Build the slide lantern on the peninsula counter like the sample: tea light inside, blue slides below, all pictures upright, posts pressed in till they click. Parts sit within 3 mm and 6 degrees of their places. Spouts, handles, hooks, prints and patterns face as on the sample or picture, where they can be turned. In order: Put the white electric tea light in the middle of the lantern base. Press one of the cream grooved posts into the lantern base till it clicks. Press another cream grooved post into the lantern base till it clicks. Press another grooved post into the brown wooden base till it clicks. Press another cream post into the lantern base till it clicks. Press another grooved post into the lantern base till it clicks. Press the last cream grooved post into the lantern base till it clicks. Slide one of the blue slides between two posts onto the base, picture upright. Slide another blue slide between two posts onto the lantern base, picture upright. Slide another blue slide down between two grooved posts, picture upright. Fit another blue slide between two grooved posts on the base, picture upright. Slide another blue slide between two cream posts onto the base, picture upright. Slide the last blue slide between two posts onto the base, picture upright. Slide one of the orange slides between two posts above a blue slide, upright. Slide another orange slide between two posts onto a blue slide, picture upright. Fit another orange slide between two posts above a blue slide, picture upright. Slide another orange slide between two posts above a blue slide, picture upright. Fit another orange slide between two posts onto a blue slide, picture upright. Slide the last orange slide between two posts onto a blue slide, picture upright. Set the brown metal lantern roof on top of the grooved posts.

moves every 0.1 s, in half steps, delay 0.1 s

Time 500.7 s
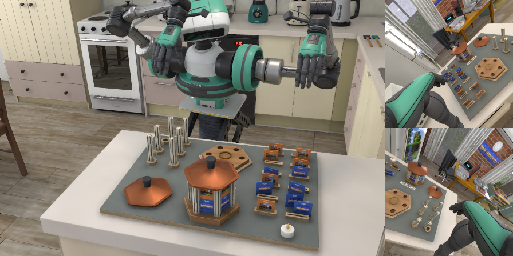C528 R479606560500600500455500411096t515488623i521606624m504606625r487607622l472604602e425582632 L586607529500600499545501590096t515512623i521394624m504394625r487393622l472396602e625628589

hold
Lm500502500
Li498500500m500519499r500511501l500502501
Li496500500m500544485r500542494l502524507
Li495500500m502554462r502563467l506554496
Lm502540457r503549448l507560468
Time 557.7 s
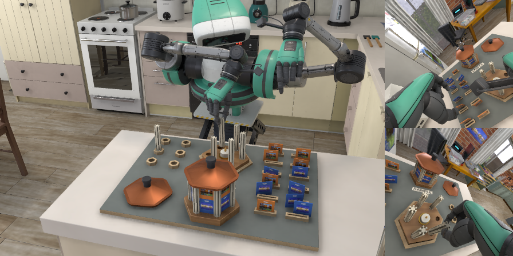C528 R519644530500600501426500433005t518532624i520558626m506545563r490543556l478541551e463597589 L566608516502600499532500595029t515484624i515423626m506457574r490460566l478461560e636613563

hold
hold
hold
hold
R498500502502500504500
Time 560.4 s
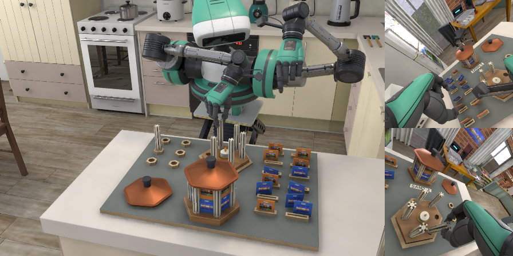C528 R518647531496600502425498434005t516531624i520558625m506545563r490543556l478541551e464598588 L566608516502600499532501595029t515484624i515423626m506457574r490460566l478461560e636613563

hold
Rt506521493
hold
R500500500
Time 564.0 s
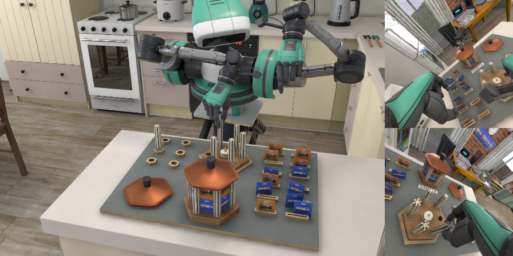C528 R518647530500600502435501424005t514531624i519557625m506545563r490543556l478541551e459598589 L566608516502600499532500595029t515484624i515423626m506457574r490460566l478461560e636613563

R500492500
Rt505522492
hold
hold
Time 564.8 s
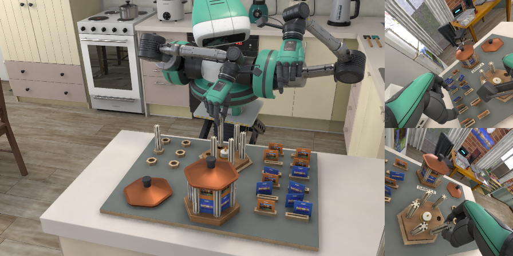C528 R518646530500600502431501427005t515531624i519557625m506545563r490543556l478541551e461598589 L566608516502600499532500595029t515484624i515423626m506457574r490460566l478461560e636613563

R500506500498528502500
R500506500500516502500t505523492i501479491
R500508500
R500510502
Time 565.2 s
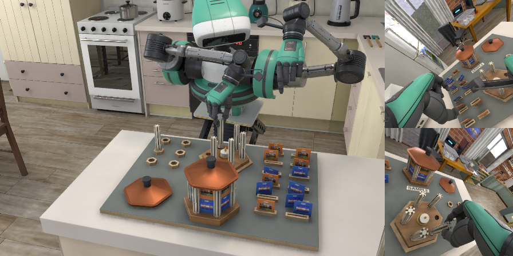C528 R518647530499600501419499442005t516531624i520557625m506545563r490543556l478541551e466598587 L567608516502600499532500595029t515484624i515423626m506457574r490460566l478461560e636613563

R500512502t505518494i497480491
R500516500t506516495i496482492
R500518500t507519494i498481492
R500522500t506522492i501480491
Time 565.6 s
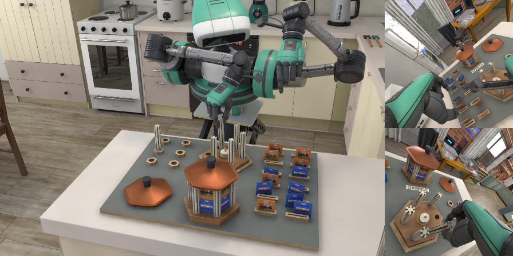C528 R518648530499600500419499442005t516531624i518557625m506545563r490543556l478541551e466598587 L566608516502600499532501595029t515484624i515423626m506457574r490460566l478461560e636613563

R500526500i501479490
R500530498t500522492i501478490
R500500498502500500500
hold
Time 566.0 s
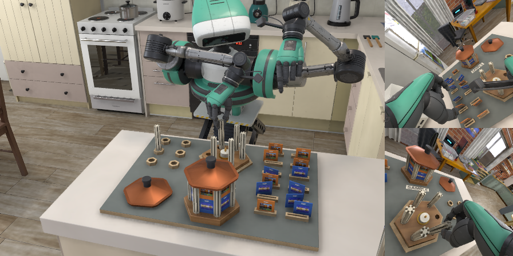C528 R518649531499600500418499442005t517531624i521557625m506545563r490543556l478541551e465599587 L566608517502600499532501595029t515484624i515423626m506457574r490460566l478461560e636613563

hold
hold
hold
hold
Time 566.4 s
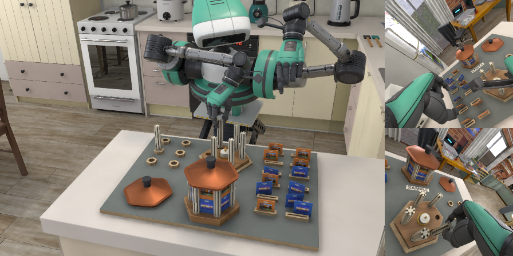C528 R518648530499600501418500442005t514531624i517557625m506545563r490543556l478541551e466598587 L567608516502600499532500595029t515484624i515423626m506457574r490460566l478461560e636613563

R500496500
R500490498
R500490500
hold
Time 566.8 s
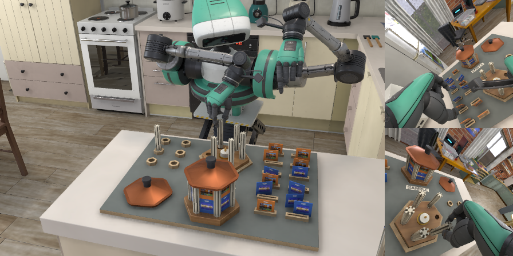C528 R518648530499600501418500442005t514531624i517557625m506545563r490543556l478541551e466598587 L566608516502600499532500595029t515484624i515423626m506457574r490460566l478461560e636613563

hold
Rt502522493
hold
hold
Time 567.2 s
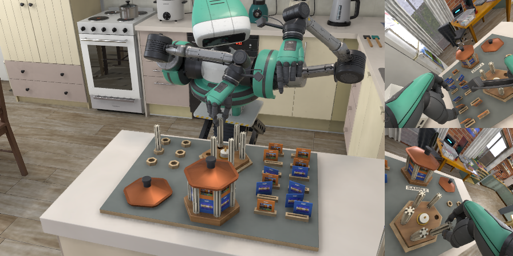C528 R518647530499600501418499442005t514531624i517557625m506545563r490543556l478541551e466598587 L566608516502600499532500595029t515484624i515423626m506457574r490460566l478461560e636613563

R500500500500496500500
R500504500498492502500
R500508500496490502500
R500512500
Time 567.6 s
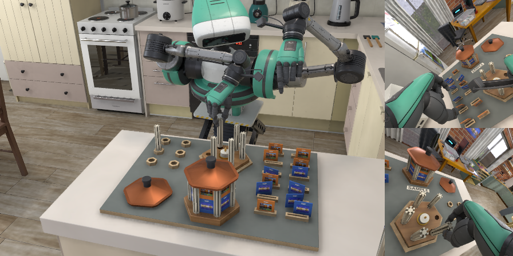C528 R518647530498600500420499440005t513531624i517557625m506545563r490543556l478541551e465598588 L566608516502600499532500595029t515484624i515423626m506457574r490460566l478461560e636613563

R500510500
R500510500
R500510500
R500512500
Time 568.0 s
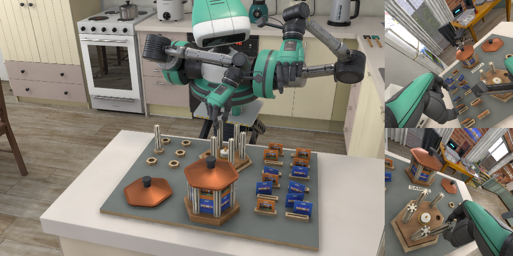C528 R518650530498600499422498438005t513531624i517557625m506545563r490543556l478541551e465598587 L566608516502600499532500595029t515484624i515423626m506457574r490460566l478461560e636613563

R500512500
R500512500
R500512502
R500514502
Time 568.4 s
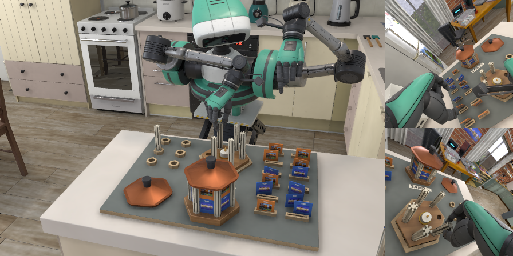C528 R518651530498600499422497438005t512531624i517557625m506545563r490543556l478541551e464599587 L566608516502600499532500595029t515484624i515423626m506457574r490460566l478461560e636613563

R500518500
R500522498
R500526498
R500500498500500500500
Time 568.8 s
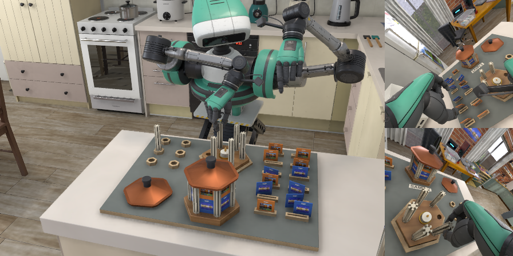C528 R518652530498600498421497438005t512531624i516557625m506545563r490543556l478541551e464599587 L567608516502600499532501595029t515484624i515423626m506457574r490460566l478461560e636613563

hold
hold
hold
hold
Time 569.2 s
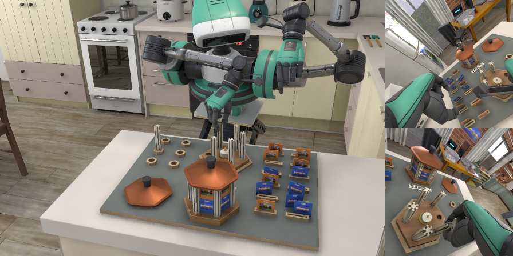C528 R518652530498600498421497438005t512531624i517557625m506545563r490543556l478541551e464599587 L566608516502600499532500595029t515484624i515423626m506457574r490460566l478461560e636613563

R500502500
R500502500502500500500t504518494i502483493
Rt502507498i501493498
R500504502t500499500i501500500
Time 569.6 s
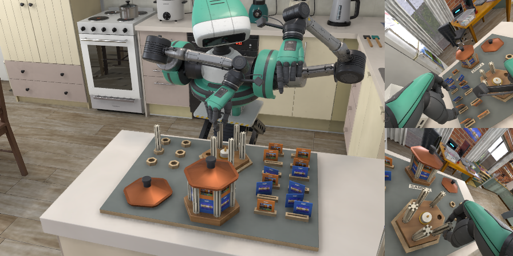C528 R518652530498600499421498438006t512530624i516557625m506545563r490543556l478541551e464599587 L566608516502600499532500595029t515484624i515423626m506457574r490460566l478461560e636613563

Rt500499500i500501500
R500500502
R500482500
R496460500t500497500i500503500
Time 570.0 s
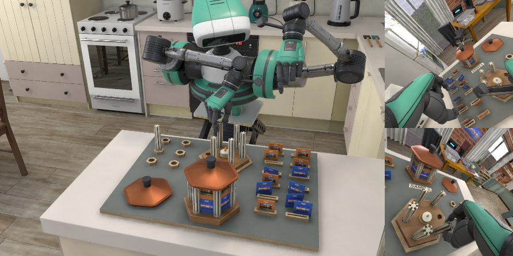C528 R518652530498600499421498438009t512529624i516559625m506545563r490543556l478541551e464599587 L566608516502600499532500595029t515484624i515423626m506457574r490460566l478461560e636613563

R478448503500498500500t502492500i500511500m500501503r500500503l501498502
R454450503t503492500i499511500m500500505r500498506l501498506e465470526
R426464505500496500500t503496500i499507500m500499508r500496505e442466539
R406478507502494500500t501501500m500499505r500498505e425476545
